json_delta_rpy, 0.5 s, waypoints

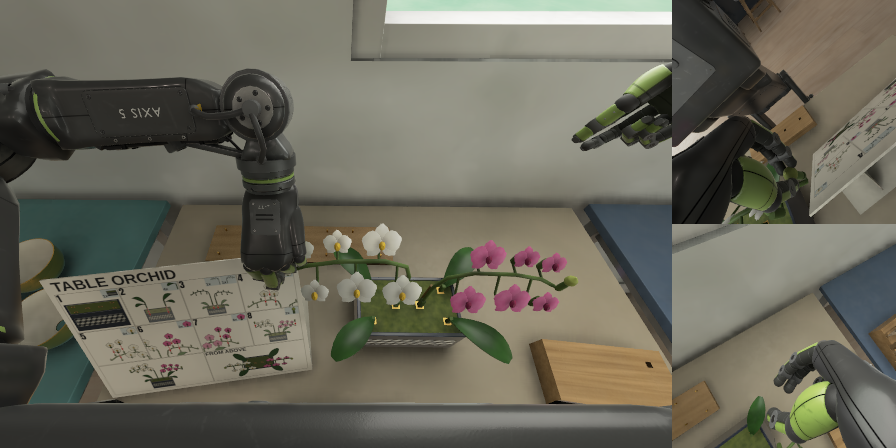R 431 -366 434, -2 55 -83, 44 -74 -50, 25, tips 15 27 124, 23 67 125, 6 67 125, -10 40 66, -21 39 60. L 287 90 315, 15 -3 -99, 99 -2 15, 9, tips 15 -34 125, 23 -59 126, 7 -58 125, -10 -42 58, -21 -41 53. Base. Head 0 54. Camera 95 -2 683, 58 0 -81, 0 -100 0

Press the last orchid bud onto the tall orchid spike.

{"right": {"position": {"x": 0.0, "y": -0.3, "z": 0.2}, "thumb": {"thumb_x": 0.0, "thumb_y": -0.4, "thumb_z": -0.5}, "index": {"index_x": -0.1, "index_y": 0.3, "index_z": 0.1}, "middle": {"middle_x": -0.1, "middle_y": -0.8, "middle_z": -0.2}, "ring": {"ring_x": 0.0, "ring_y": 0.1, "ring_z": 0.1}, "little": {"little_x": 0.3, "little_y": -0.5, "little_z": -0.7}}, "left": {"position": {"x": 0.0, "y": -0.6, "z": -3.5}, "grip": 0.00, "thumb": {"thumb_x": 2.0, "thumb_y": -17.1, "thumb_z": -6.0}, "index": {"index_x": -1.5, "index_y": 10.0, "index_z": -3.5}, "middle": {"middle_x": -1.1, "middle_y": 8.0, "middle_z": -3.5}, "ring": {"ring_x": -0.2, "ring_y": -0.4, "ring_z": -0.1}, "little": {"little_x": 0.0, "little_y": 0.0, "little_z": -1.0}}, "base": {"forward": -0.1, "left": -0.2, "turn_left": 0.0}}
